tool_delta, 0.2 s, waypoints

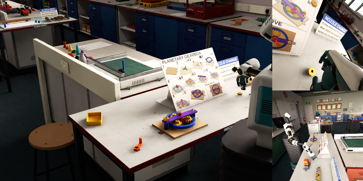R 666 839 2015, 0 100 0, -8 0 100, 29, tips 16 17 107, 16 76 108, 6 44 74, -10 41 66, -21 39 59. Base. Camera 885, -1 38 92, 100 3 0

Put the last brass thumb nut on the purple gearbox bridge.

R500500523500500500501t500500500i500500500m500500500r500500500l500500500 B500500500
